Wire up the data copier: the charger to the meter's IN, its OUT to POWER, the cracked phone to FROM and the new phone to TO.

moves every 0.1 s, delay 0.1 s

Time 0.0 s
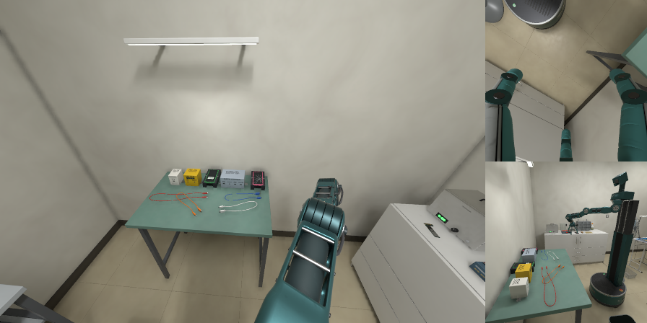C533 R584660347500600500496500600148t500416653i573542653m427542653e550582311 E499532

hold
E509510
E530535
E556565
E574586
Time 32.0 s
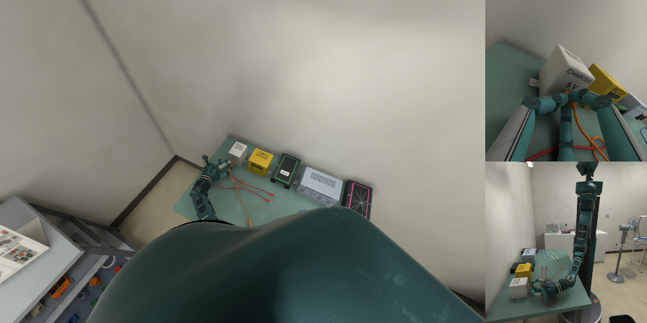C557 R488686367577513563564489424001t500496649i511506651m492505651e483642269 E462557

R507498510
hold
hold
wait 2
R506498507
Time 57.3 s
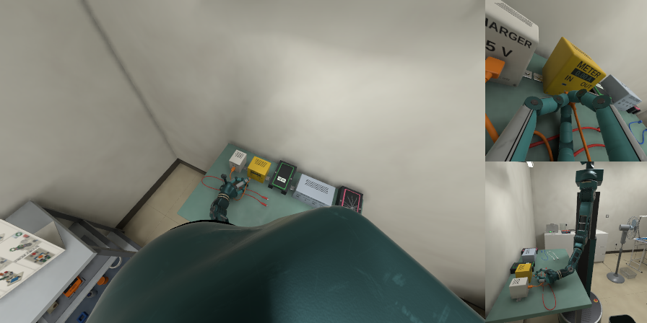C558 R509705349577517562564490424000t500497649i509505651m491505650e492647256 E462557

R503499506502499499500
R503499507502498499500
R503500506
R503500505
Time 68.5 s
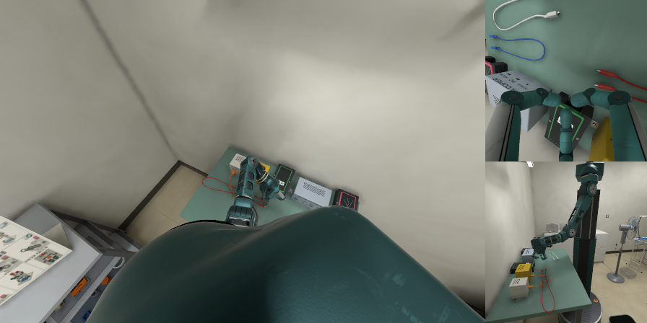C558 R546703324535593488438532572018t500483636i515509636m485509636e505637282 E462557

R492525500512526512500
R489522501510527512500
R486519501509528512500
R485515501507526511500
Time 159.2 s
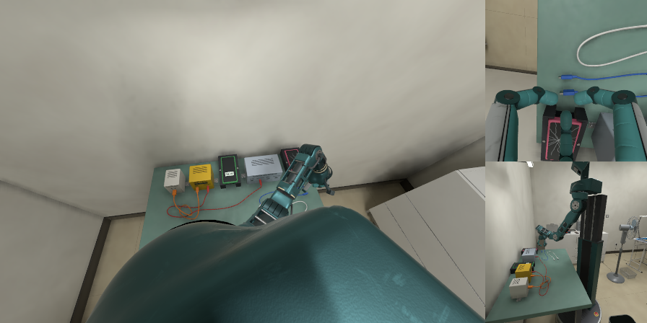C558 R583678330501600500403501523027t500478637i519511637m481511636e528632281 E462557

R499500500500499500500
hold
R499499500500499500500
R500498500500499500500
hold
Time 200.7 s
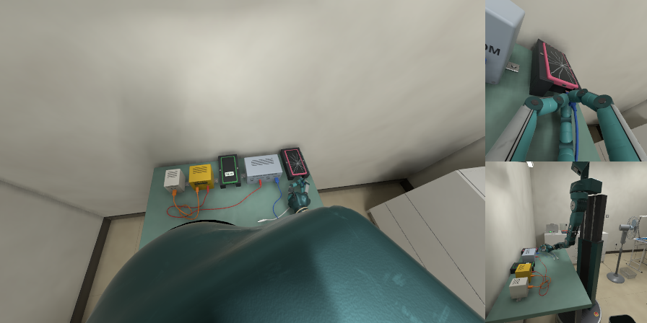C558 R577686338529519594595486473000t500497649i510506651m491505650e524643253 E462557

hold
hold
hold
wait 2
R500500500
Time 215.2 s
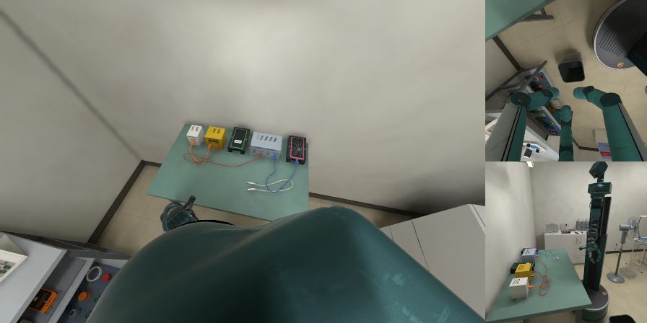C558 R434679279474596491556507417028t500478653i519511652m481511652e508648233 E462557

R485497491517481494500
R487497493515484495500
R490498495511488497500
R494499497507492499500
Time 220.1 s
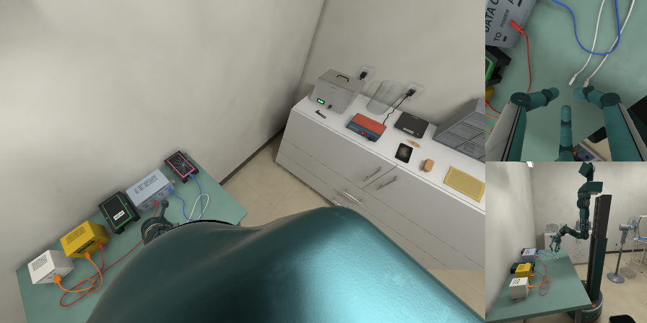C558 R427678276483598513580522443028t500478653i519511652m481511652e508648236 E462557

R500521500e500522500
R500518499e500520500
R500511499e500512500
hold
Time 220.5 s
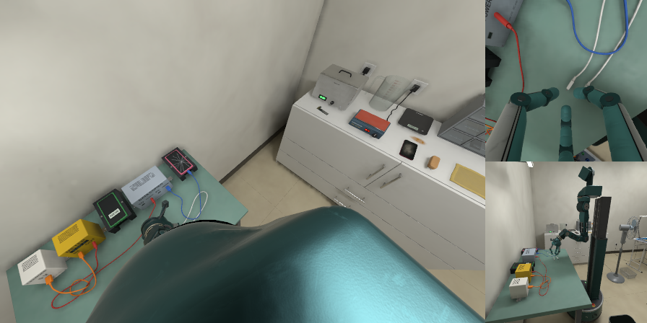C558 R427677276483598513580521443028t500478653i519511652m481511652e508648236 E462557

hold
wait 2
E501500
E515500
E542500
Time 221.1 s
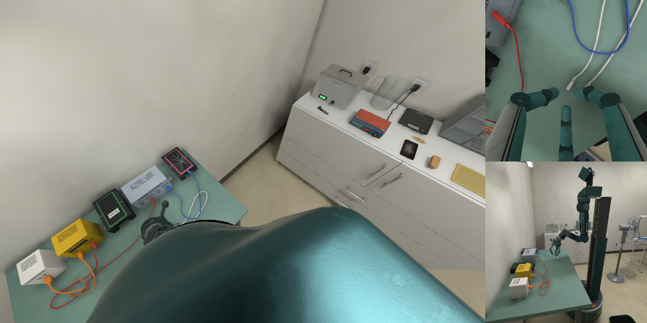C558 R427678276483598513579521443028t500478653i519511652m481511652e508648236 E462557

E576500
E608500
E633500
E648500
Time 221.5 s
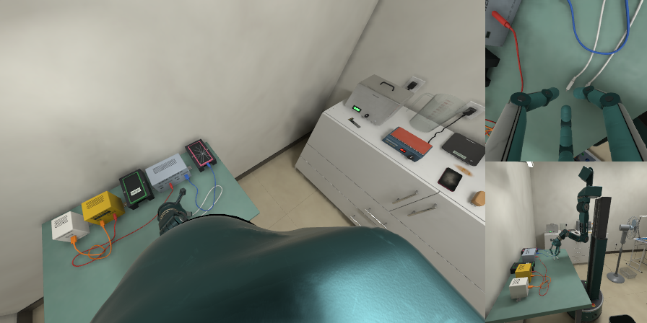C558 R445678298488598517558521421028t500478653i519511652m481511652e510648234 E481557

E651500
E641500
E620500
E588500
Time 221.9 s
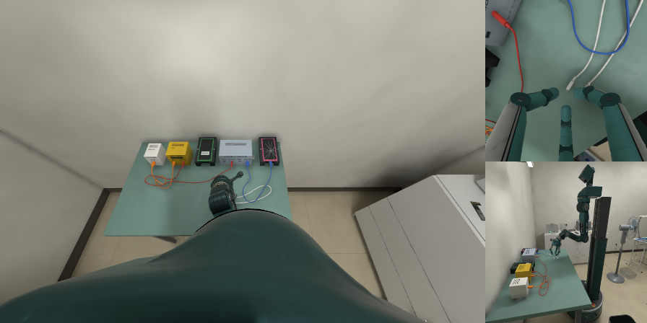C558 R496678321500598521501521402028t500478653i519511652m481511652e512648231 E516557

E552500
hold
hold
hold
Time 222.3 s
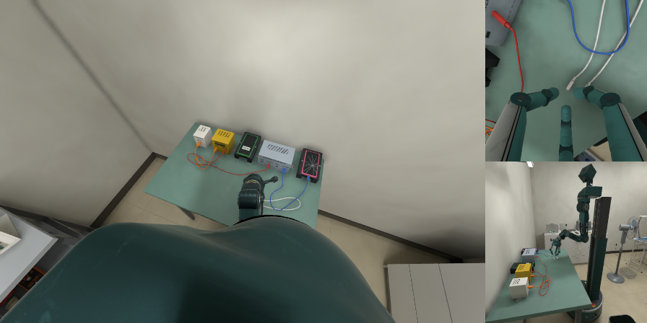C558 R518678321505598521478521405028t500478653i519511652m481511652e512648230 E530557

hold
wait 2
R501503500
R501507500
R501512499
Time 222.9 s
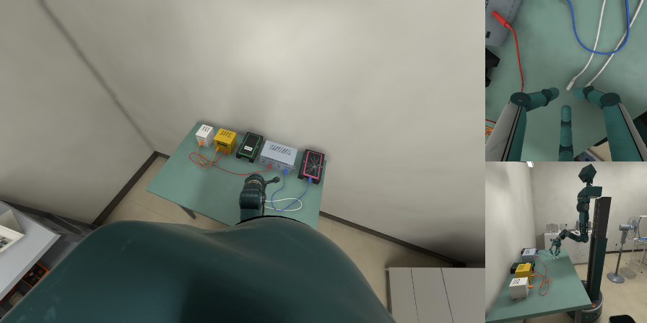C558 R518678321505598521478521405028t500478653i519511652m481511652e512648229 E530557

R501515499
R501513499
R501509500
R501505500
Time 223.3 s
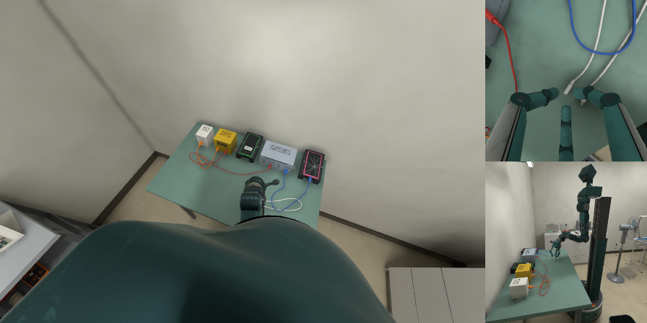C558 R519684320505598521478521405028t500478653i519511652m481511652e512647227 E530557

hold
hold
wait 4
R500503500499501500500
R500507500
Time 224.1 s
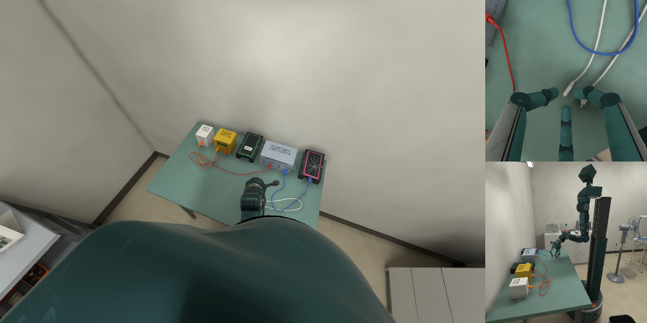C558 R519685320505598521477521405028t500478653i519511652m481511652e512647227 E530557

R499512500
R499515500
R500514500500500501500
R500511500
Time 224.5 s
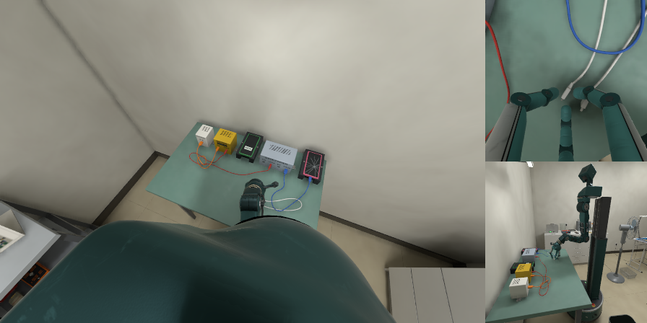C558 R519690320505598520477520405028t500478653i519511652m481511652e512647227 E530557

R500507500
R500504500
R500502500
hold
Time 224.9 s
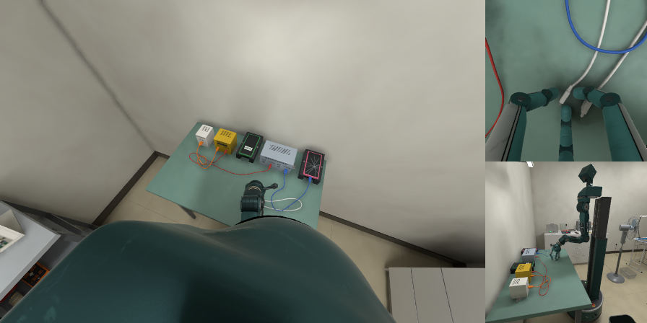C558 R519692320505598520476521405027t500478653i519511652m481511652e512647227 E530557

Rt500503500i498499500m502499500
Rt500505500i496498500m504498500
Rt500505500
Rt500505500i497498501m504498501
Rt500505500i497498501m504498501
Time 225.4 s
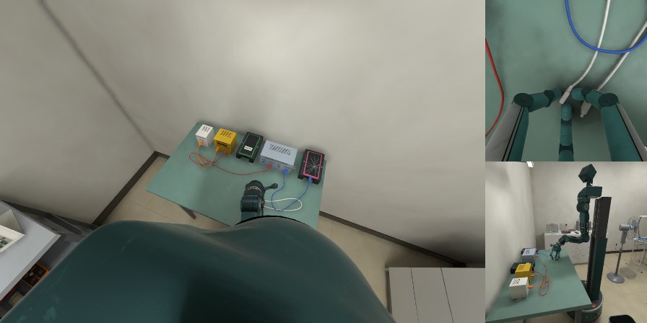C558 R519692320504598520476520405019t500483653i516509652m484509652e512647227 E530557

Rt500505500i496498501m504498501
Rt500501500i495497500m505497500
Rt500503498i497499498m503498498
Rt500506497i494497496m507496496
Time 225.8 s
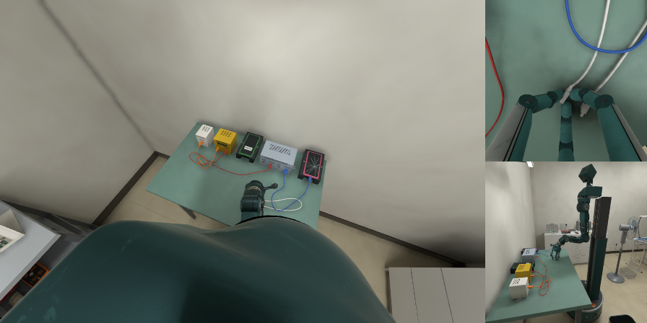C558 R519692320504598520477520405013t500485653i513507653m488507653e512647227 E530557

Rt500509496i493496495m508495495
hold
hold
hold
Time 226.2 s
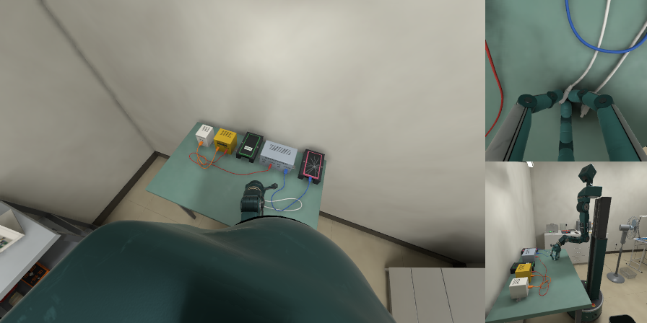C558 R519692320504598520477520405010t500486653i511506651m489506652e512647226 E530557

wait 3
R500499500
R500498500500501500500
R499496502500504500500
R498495505500508500500
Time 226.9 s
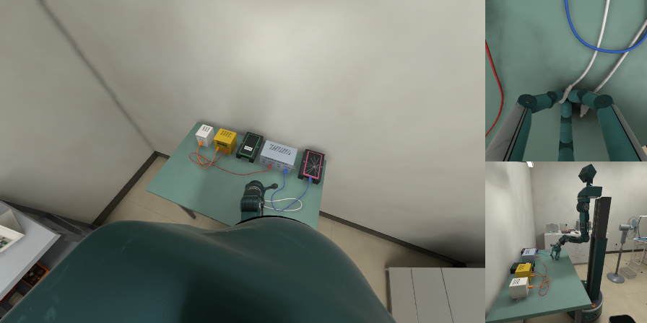C558 R519692320505598520475520405009t500486653i511506651m489506652e512647227 E530557

R497496508500515500500
R496497511500521499500
R495498513500526499500
R494499515500528500500
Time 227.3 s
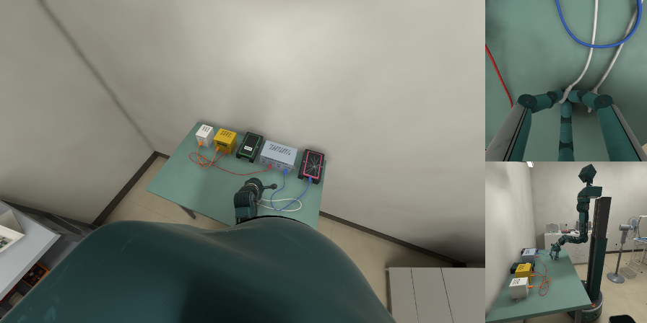C558 R517690324510598518454521414009t500486653i511506651m489506652e513648235 E530557

R494500515500529500500
R494500515500529500500
R494500515500529500500
R494500515500529500500
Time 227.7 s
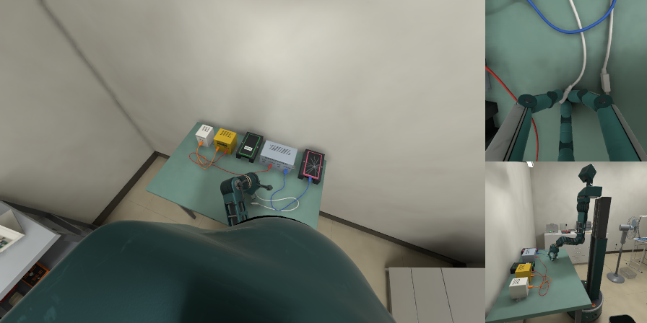C558 R515690330516598513423521440009t500486653i511506651m489506652e509648251 E530557

R494500514499528500500i495497498
R495501512499525500500
R496503510500518500500
R498505506500512500500
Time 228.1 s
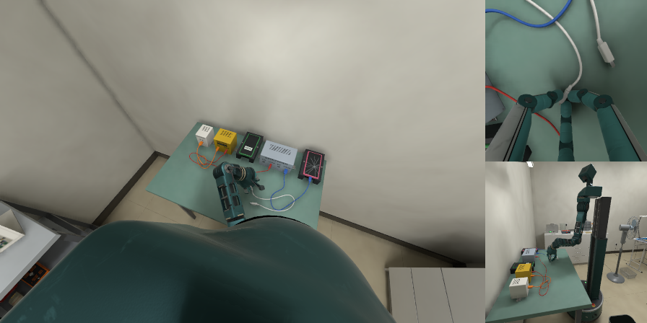C558 R513691335520598505406521474009t500486653i510506651m489506652e504645265 E530557

R499504502500506500500
R500503501500502500500
R500502500
hold
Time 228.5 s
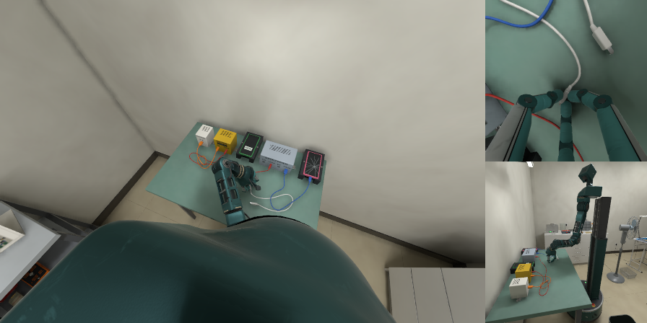C558 R513692336520598504404521481009t500486653i510506651m489506652e503644268 E530557

hold
Rt500504498i498499499m503497498
Rt500501500i500500501m500500501
Rt500499500i501501500m499501500
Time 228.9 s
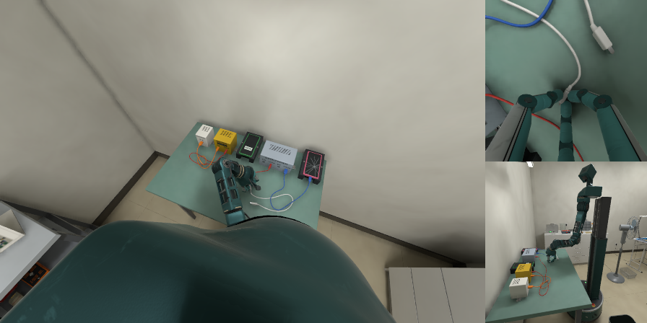C558 R513692336520598504404521481010t500485653i511506652m489506652e503644268 E530557

Rt500499500i502501500m498501500
Rt500498499i502501499m497501499
Rt500498499i503502500m497502500
Rt500493499i506504500m492505500
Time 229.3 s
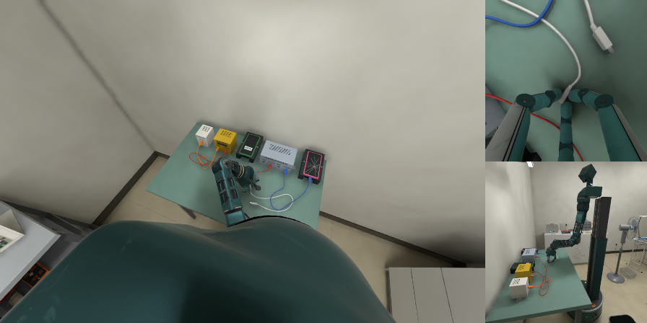C558 R513693336520598504404521481014t500482653i512507651m487507651e503644268 E530557

Rt500495500i506504501m491505501
Rm491505501
Ri504502501m493504502
R500499500i503502501
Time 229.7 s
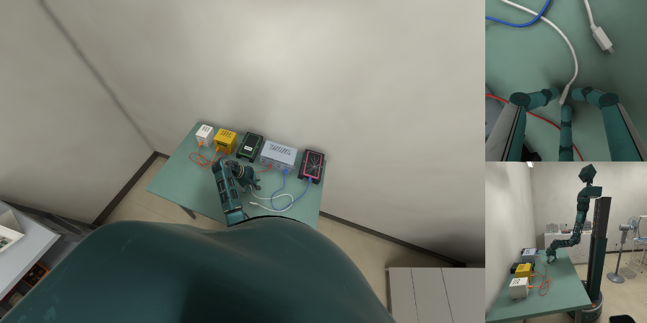C558 R513692336520598504404521481027t500477653i517510651m480511651e503644268 E530557

R500497500i503502502
R500492501500501500500i501501501m497502502
R500486501m501500501
R501481503504503500500t500504500i497498500m505497500
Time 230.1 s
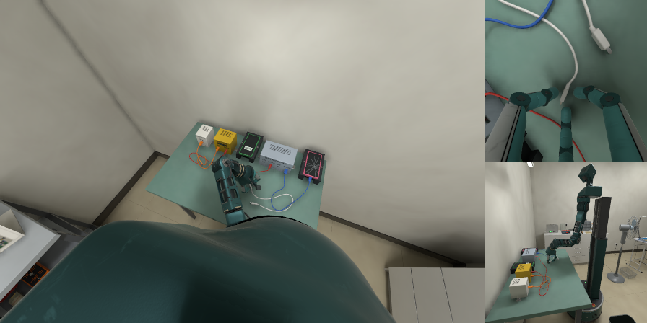C558 R513689336520598504404521482032t500477653i520512653m477514653e503644268 E530557

R502478507508506500500m506496499
R502478511514510500500t500503499i495497498m505497498
R501479515519513501500t500507497i491495496m509495496
R499483517521516504500t500499500i499500500m501499500
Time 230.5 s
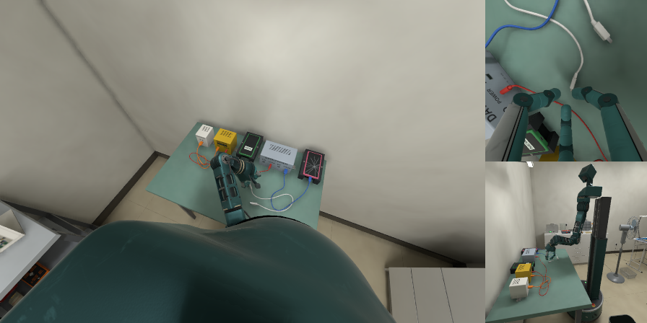C558 R513680341521596520402522499019t500482652i515509651m484509651e503644268 E530557

R498485518522517507500t500498501
R496488517523517510500
R494491515521517513500
R492494514519516516500
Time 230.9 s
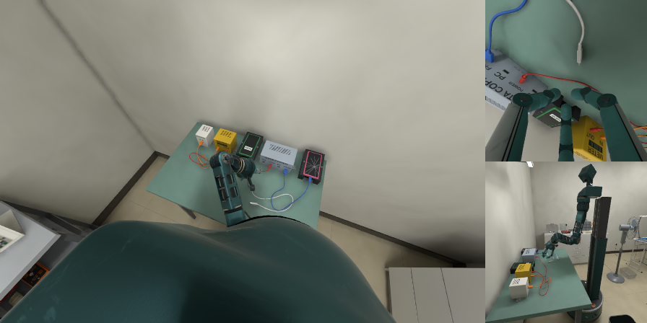C558 R511675349516588544404503527021t500480652i516509652m483510652e504644268 E530557

R490496513517516519500
R489499511515516522500
R488501509512515524500
R487503507510515525500
